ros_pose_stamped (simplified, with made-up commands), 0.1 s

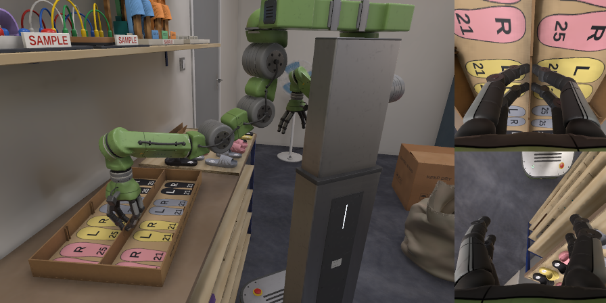R 355 -156 163, 0 0 -100, 0 100 0, 126, tips 18 -74 147, 18 74 147, -18 74 147, -18 -74 147. L 11 685 52, -1 0 -100, 47 88 0, 0, tips 18 8 145, 18 -6 146, -18 -7 146, -18 7 146. Base. Camera -798 717 575, 85 -38 -36, -40 -92 1
right_pose: {position: {x: 0.3551, y: -0.1556, z: 0.1630}, orientation: {x: 0.000, y: -1.000, z: 0.000, w: 0.001}}
right_gripper: {position: 0.1261}
right_thumb: {thumb_x: 0.0184, thumb_y: -0.0738, thumb_z: 0.1467}
right_index: {index_x: 0.0184, index_y: 0.0737, index_z: 0.1467}
right_middle: {middle_x: -0.0184, middle_y: 0.0737, middle_z: 0.1467}
right_ring: {ring_x: -0.0184, ring_y: -0.0737, ring_z: 0.1467}
left_pose: {position: {x: 0.0111, y: 0.6845, z: 0.0523}, orientation: {x: -0.244, y: -0.970, z: 0.001, w: 0.003}}
left_gripper: {position: 0.0000}
left_thumb: {thumb_x: 0.0184, thumb_y: 0.0076, thumb_z: 0.1453}
left_index: {index_x: 0.0184, index_y: -0.0064, index_z: 0.1463}
left_middle: {middle_x: -0.0184, middle_y: -0.0068, middle_z: 0.1457}
left_ring: {ring_x: -0.0184, ring_y: 0.0075, ring_z: 0.1459}
base: {forward: 0.0000, left: 0.0000, turn_left: 0.000}

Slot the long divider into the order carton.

right_pose: {position: {x: 0.3550, y: -0.1552, z: 0.1632}, orientation: {x: 0.000, y: -1.000, z: 0.001, w: 0.000}}
left_pose: {position: {x: 0.0106, y: 0.6838, z: 0.0497}, orientation: {x: -0.244, y: -0.970, z: 0.002, w: 0.004}}
left_thumb: {thumb_x: 0.0184, thumb_y: 0.0086, thumb_z: 0.1454}
left_index: {index_x: 0.0184, index_y: -0.0074, index_z: 0.1463}
left_middle: {middle_x: -0.0184, middle_y: -0.0078, middle_z: 0.1457}
left_ring: {ring_x: -0.0184, ring_y: 0.0085, ring_z: 0.1459}
